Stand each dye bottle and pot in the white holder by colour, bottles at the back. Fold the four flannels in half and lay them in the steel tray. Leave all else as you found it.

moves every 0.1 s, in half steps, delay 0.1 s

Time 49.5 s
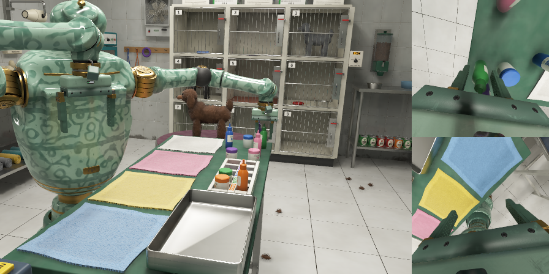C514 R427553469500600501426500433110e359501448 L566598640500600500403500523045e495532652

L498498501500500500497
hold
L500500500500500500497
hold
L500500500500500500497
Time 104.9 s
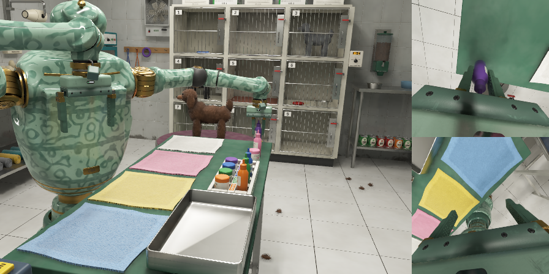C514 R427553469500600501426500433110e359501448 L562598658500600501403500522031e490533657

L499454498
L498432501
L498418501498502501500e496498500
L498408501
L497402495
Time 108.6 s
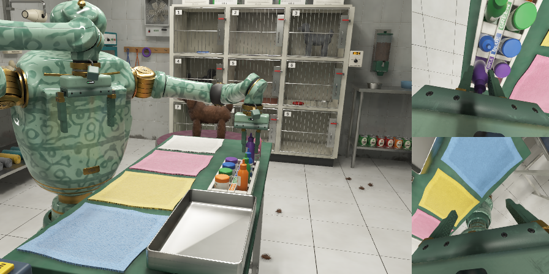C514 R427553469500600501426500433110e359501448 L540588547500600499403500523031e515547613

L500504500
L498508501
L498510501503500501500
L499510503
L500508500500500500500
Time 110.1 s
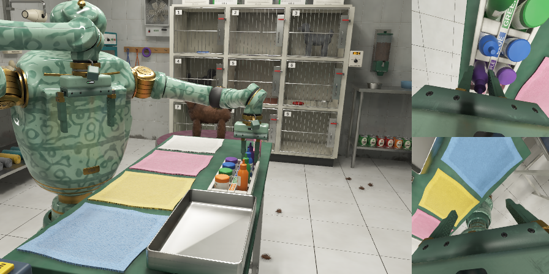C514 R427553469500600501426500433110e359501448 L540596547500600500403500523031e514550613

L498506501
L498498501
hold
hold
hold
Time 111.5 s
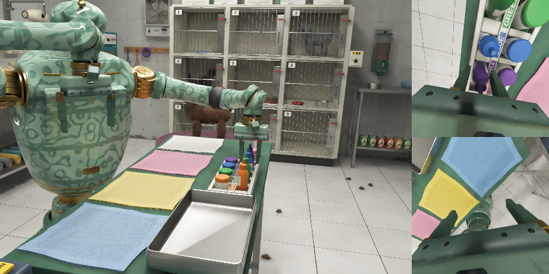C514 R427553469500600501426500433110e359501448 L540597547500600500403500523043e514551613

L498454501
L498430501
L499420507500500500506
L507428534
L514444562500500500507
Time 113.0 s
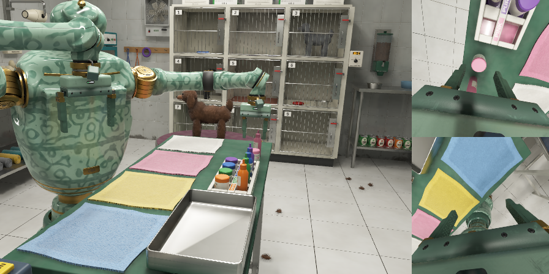C514 R427553469500600501426500433110e359501448 L548586586500600500403500523063e503536643

hold
hold
L502526499
L502554499501500502497
L502564499
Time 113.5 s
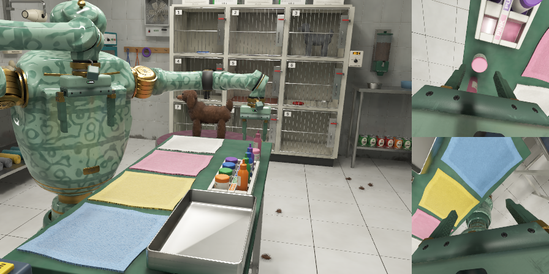C514 R427553469500600501426500433110e359501448 L548589587500600500403501523063e503536643

L500558500
L501534502
hold
L498500501
hold
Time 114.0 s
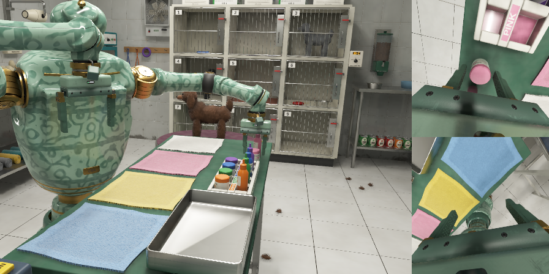C514 R427553469500600501426500433110e359501448 L549601587499600500403499523060e504538642

hold
hold
L500498500499500498496
hold
hold
L498498501500500500496
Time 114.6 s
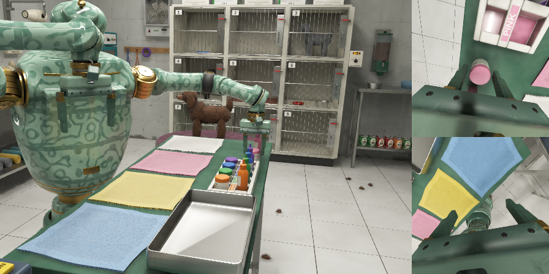C514 R427553469500600501426500433110e359501448 L549601586500600500403500523056e503538642

hold
L500498500500500500496
hold
L500500500500500500496
hold
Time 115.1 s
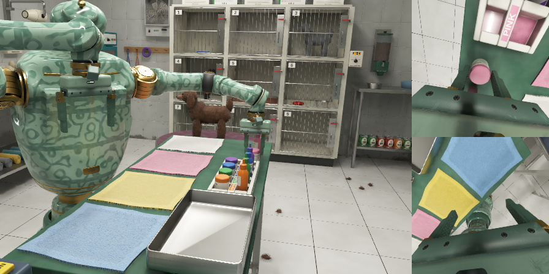C514 R427553469500600501426500433110e359501448 L549601586500600500403500523048e504538642

L498500501500500500496
hold
L498498501500500500496
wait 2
L500482500
L500466500
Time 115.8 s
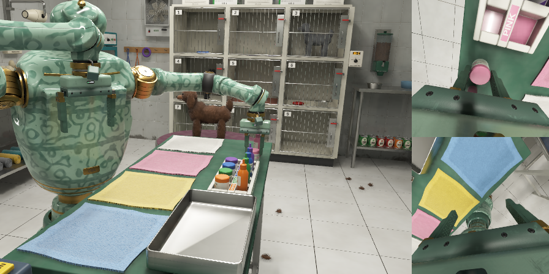C514 R427553469500600501426500433110e359501448 L549600587500600500403500523043e503537642

L498450501500498500500
L495442498
L482446484501500502500
L468456469
L455476457
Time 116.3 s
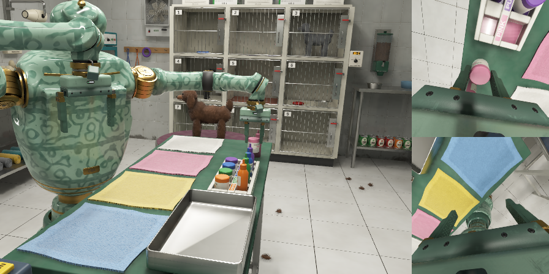C514 R427553469500600501426500433110e359501448 L547588585500600500403500522043e503536642

L448490451
L445498448
L448502449
L455510455
L463518464
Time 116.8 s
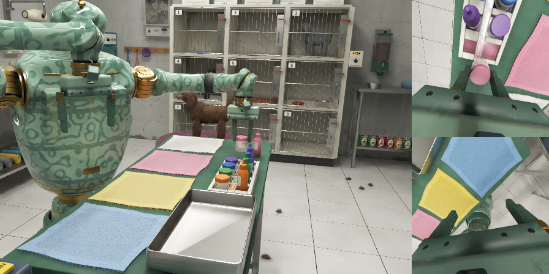C514 R427553469500600501426500433110e359501448 L533586570500600500403500522043e507540636

L476522476
L485522487
L493514494
hold
hold
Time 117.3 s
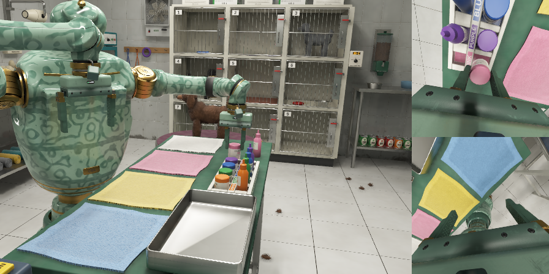C514 R427553469500600501426500433110e359501448 L528591566500600500403500523043e508542634

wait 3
L498502501
L497504499
L497506499
L497508499
L500510500
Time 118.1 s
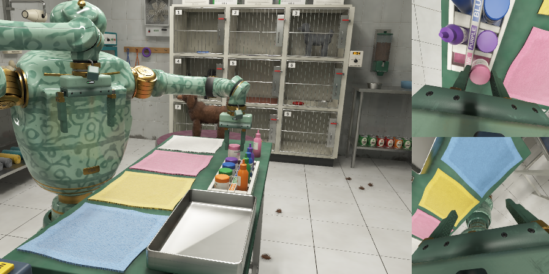C514 R427553469500600501426500433110e359501448 L528592565500600500403500523043e508542634

L500510500
L498510501
L498510501
L500510500
L500510500
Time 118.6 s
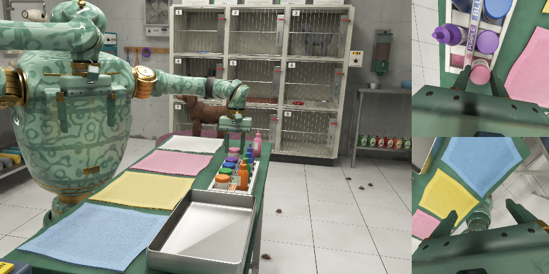C514 R427553469500600501426500433110e359501448 L528595565500600500403500523043e508543634

L498510501
L498510501
L500508500
L500508500
L498510501
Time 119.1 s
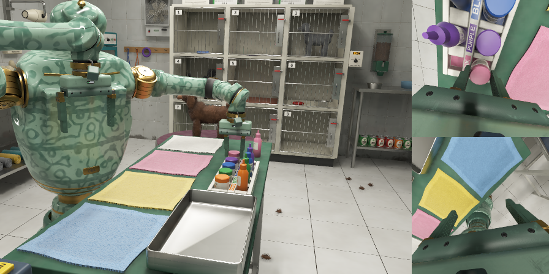C514 R427553469500600501426500433110e359501448 L528598565500600500403500523043e508543634

L498510501
L500508500
L500498500
hold
hold
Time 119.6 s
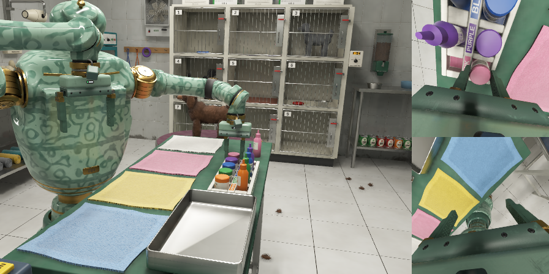C514 R427553469500600501426500433110e359501448 L528599565500600500403500523043e508544634

hold
hold
hold
L498500501500500500514
L498498501
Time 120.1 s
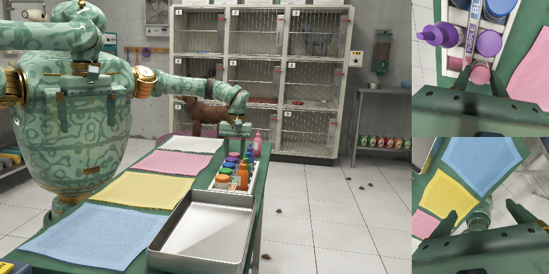C514 R427553469500600501426500433110e359501448 L528599565500600500403500523045e508544634

hold
hold
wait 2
L498478501
L498456501500502500500
L499436503
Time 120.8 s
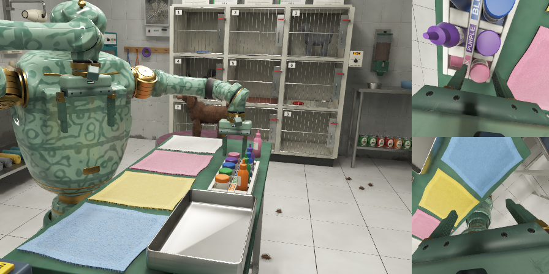C514 R427553469500600501426500433110e359501448 L528596565500600500403500523057e508543634

L502424504
L510418517
L521424536
L536452558
L547480573500500500497
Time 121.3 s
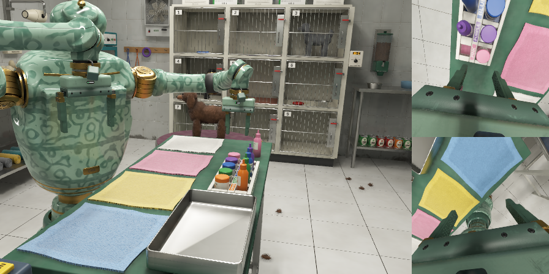C514 R427553469500600501426500433110e359501448 L531576571500600500403500523057e508538636

L553496579
L553500581
L554502583
L553504581
L547506573501500497500
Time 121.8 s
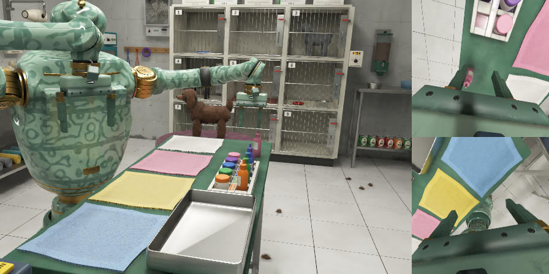C514 R427553469500600501426500433110e359501448 L547576595499600500403499523054e500532648

L540508563
L531508547
L522506534
L511504519
hold
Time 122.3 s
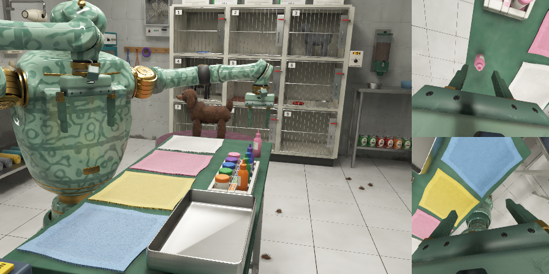C514 R427553469500600501426500433110e359501448 L554578606500600500403500524054e498530650

hold
hold
L500512500
L500528500
L500544500
L498556501500500500496
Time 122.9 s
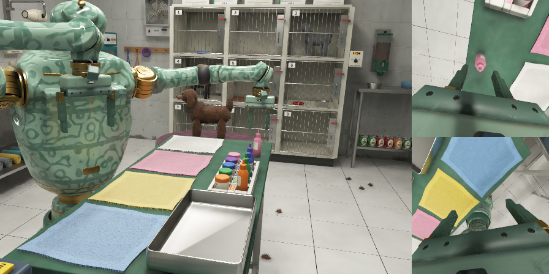C514 R427553469500600501426500433110e359501448 L555582607500600500403500523054e497530650

L497560499
L499558498
L500544500499500498497
L498530501
L498514501
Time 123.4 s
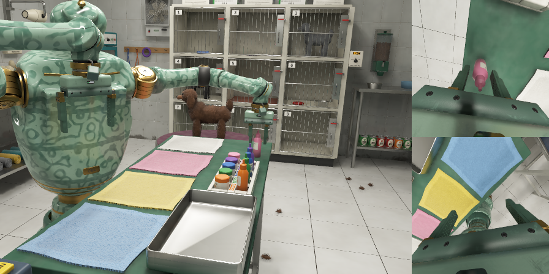C514 R427553469500600501426500433110e359501448 L555596607500600500403500523047e498531650

hold
L500498500
hold
L500498500500500500497
hold
L498498501500500500497
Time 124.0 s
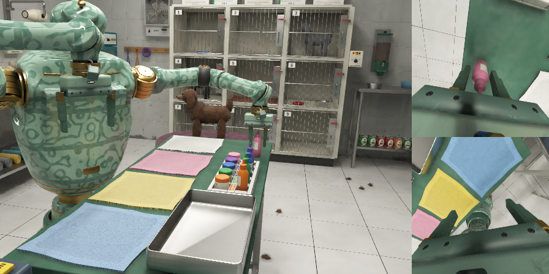C514 R427553469500600501426500433110e359501448 L555598607500600500403500524044e498532650

hold
L498498501500500500497
L500500500
L500500500500500500497
hold
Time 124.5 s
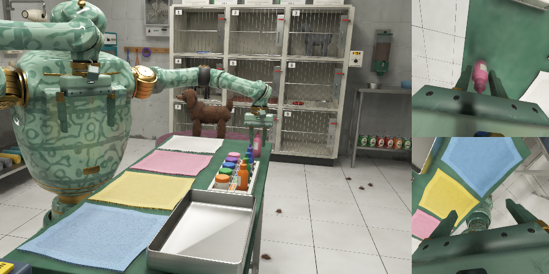C514 R427553469500600501426500433110e359501448 L555598607500600500403500524035e498532650

L498498501500500500497
hold
L500498500500500500497
hold
L500500500500500500497
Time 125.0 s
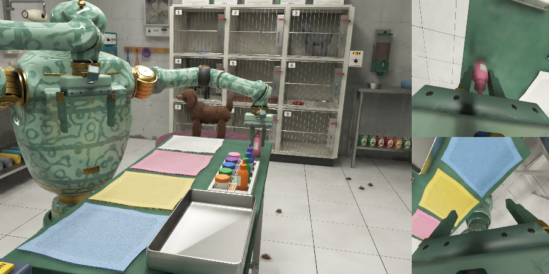C514 R427553469500600501426500433110e359501448 L555598607500600500403500523031e498532650

hold
hold
L498500501500500500497
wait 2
L498484501
L498466501
L500450500
L497442495498498501500
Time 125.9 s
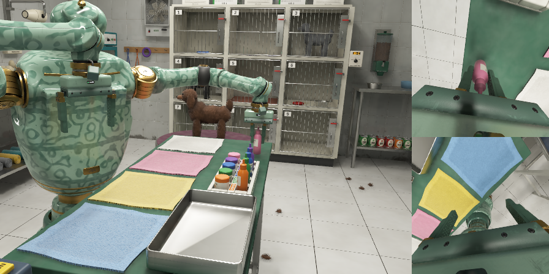C514 R427553469500600501426500433110e359501448 L554593607500600500403500524031e497531650

L493446477
L487458458
L483476440
L481492432
L480498430
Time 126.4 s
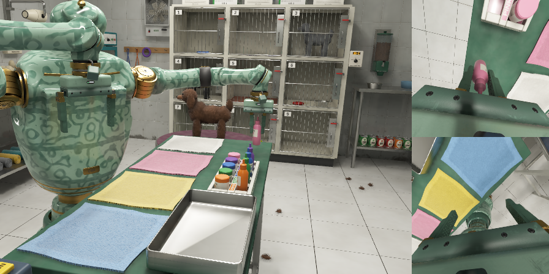C514 R427553469500600501426500433110e359501448 L552583596500600500403500523031e500532647

L479500428
L479498428
L479498431e526516457
L479500431e523512459
L481500432
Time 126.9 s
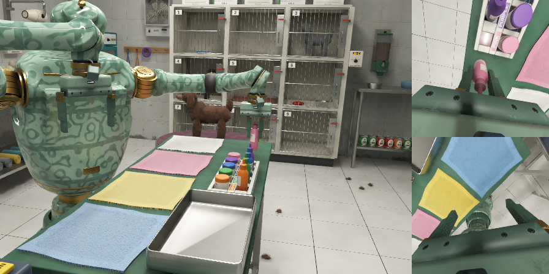C514 R427553469500600501426500433110e359501448 L546583574500600500403500523031e508539635

L483508440
L486516451
L490520465
L492520479
L496512491
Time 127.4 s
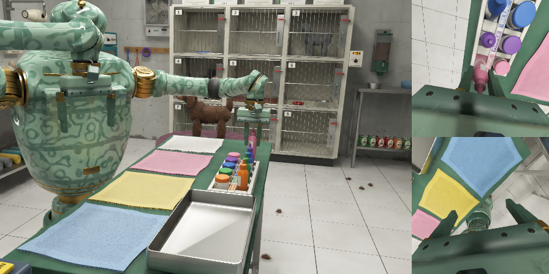C514 R427553469500600501426500433110e359501448 L543587563500600500403500523031e511542627

hold
hold
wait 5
L499500503
L499504503
L498506501
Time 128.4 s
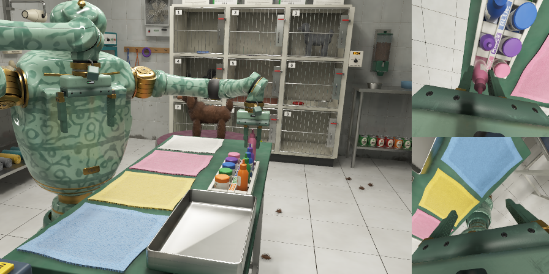C514 R427553469500600501426500433110e359501448 L543588562500600500403500523031e512543626

L498508501
L498508501
L498508501
L500510500
L500510500
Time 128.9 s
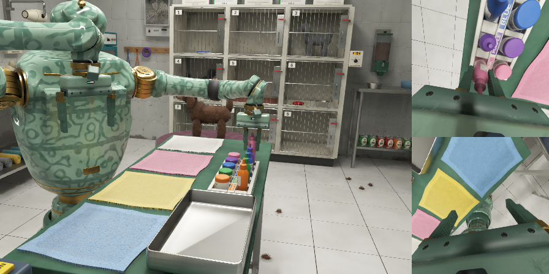C514 R427553469500600501426500433110e359501448 L543591562500600500403500523031e511544627

L498510501
L498510501
L500510500
L500510500
L498510501
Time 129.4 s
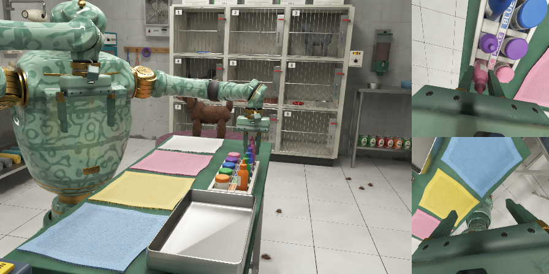C514 R427553469500600501426500433110e359501448 L543594562500600500403500523031e511545627

L499510503
L499510503
L500508500
L499508498
L498508501
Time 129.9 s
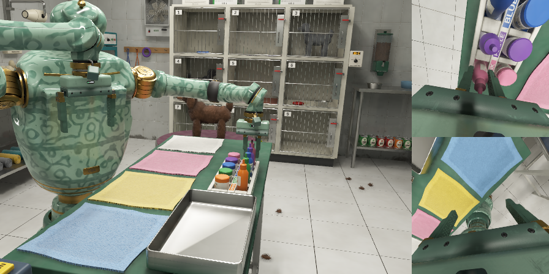C514 R427553469500600501426500433110e359501448 L543597562500600500403500523031e511546627

L498498501
hold
hold
hold
hold
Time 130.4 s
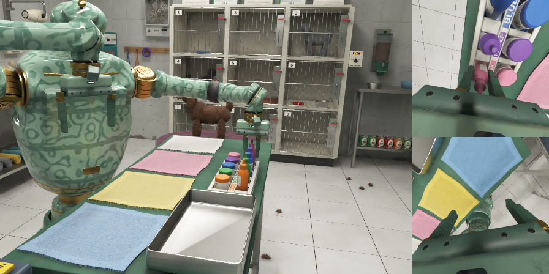C514 R427553469500600501426500433110e359501448 L543597562500600500403500523031e511546627

hold
L500498500500500500512
hold
hold
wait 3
R500502504500508500497 L498482501
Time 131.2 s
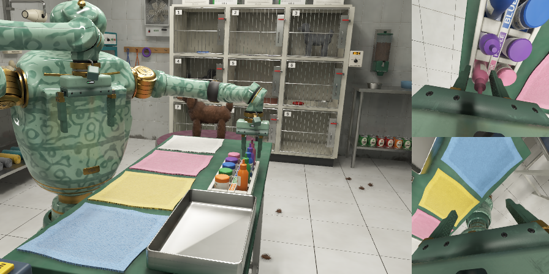C514 R427553469500600501426500433110e359501448 L543596562500600500403500523043e511546627

R502506510500516500500 L499464503
R504510514500522500495 L499446503
R506512517500528500491 L498436501
R505514520500532500500 L498428501503502501500
R505516520500534500495 L495424498
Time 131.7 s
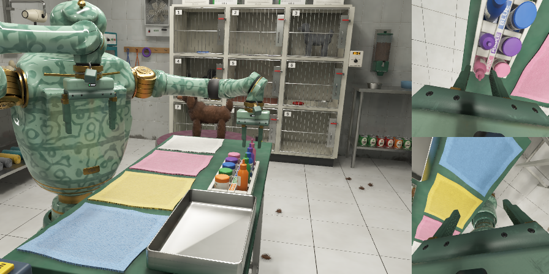C514 R429556472499600501414500449098e362503448 L543584562500600500403500523043e512541626

R507516519499536498500 L478432490500506500500
R507514519499536498494 L458448480500510500503
R506514522500536500500 L441474473503514501500
R505516520502536499495 L430494469501518502500
R507516519502534499500 L427502468500518500500
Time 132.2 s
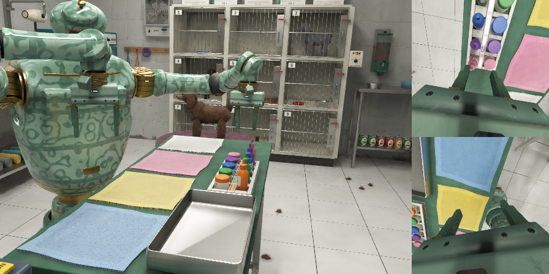C514 R430560477500600500403500478087e365505448 L535571558500600501405500530046e513538623

R508516521500534500495 L427504466500518500500
R506516522500536500500 L427504466501518502500
R505516520500536500495 L428504465501518502500
R507514519499536498500 L428502465498518501500
R508514521499536498494 L427502466498518501500
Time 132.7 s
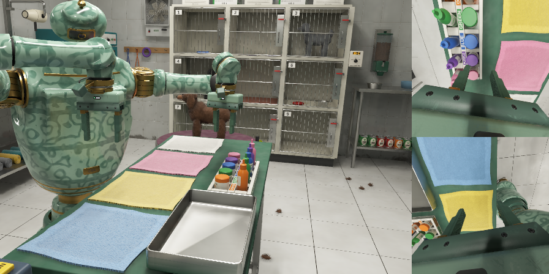C514 R432564482499600501401499511072e370508447 L516572548500600501411500546046e515538617

R506516522500536500500 L427504466500518500500
R505516520500534500495 L427504466501518502503
R505516520500534500500 L427502466501518502500
R507514519500536500495 L427502466500518500500
R508514521500536500500 L428502465498518501500e500506434
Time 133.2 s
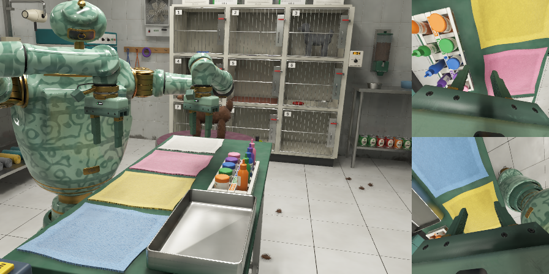C514 R434569488500600500410500544061e375512448 L496573538500600501420500561049e517537604

R505516520501536497496 L429504467499518503500e498508435
R506514517501532497500 L435504471501516502500e495504438
R505510515500526500500 L443500474500514500500
R504508514500520500500 L456500481498510501500
R502506510500516500500 L469502486498508501500
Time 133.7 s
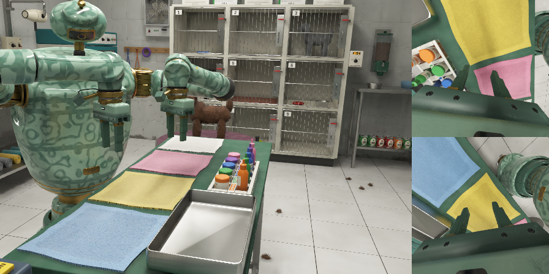C514 R436573493500600500428500570052e380515449 L478574529500600501431500572049e516538586

R501504506 L483500492
R499502503500502500497
R498500501500500500497
hold
hold
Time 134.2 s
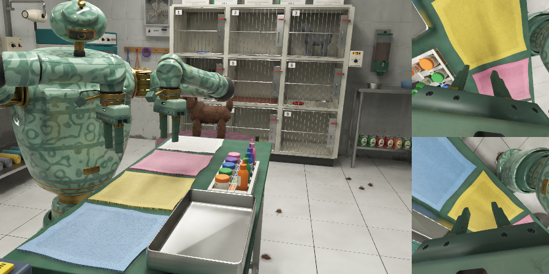C514 R436574494500600500434500575049e381516449 L474574527500600500434500575049e516538582

hold
B500500503
B498501512
B497503525
B495504538
B493505550
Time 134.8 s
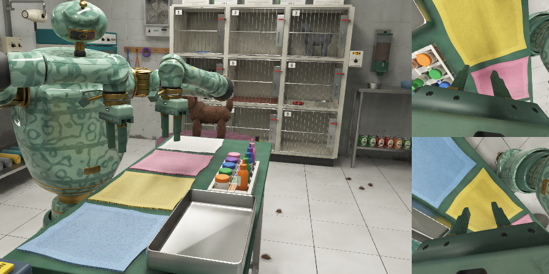C514 R439574497500600500431500572049e385516450 L475574531500600500431500572049e515538588

B492506559
B491507567
B491507572
B490507574
R498498501 B490507573
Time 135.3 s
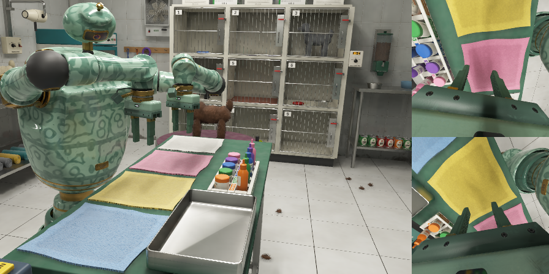C514 R455574519500600500416500554049e413516461 L482574561500600500416500554049e508538625

B490507571
B491506567
B493506559
B494505550
B495504538
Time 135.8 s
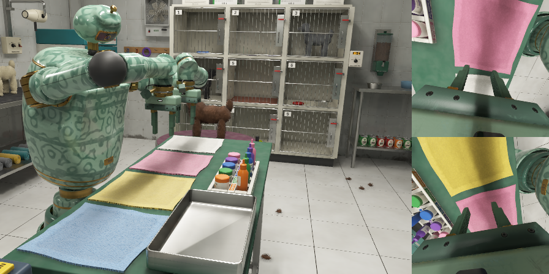C514 R466574547500600500405500531049e441516480 L482574595500600500405500531049e490538663

B496502526
B498501512
hold
hold
hold
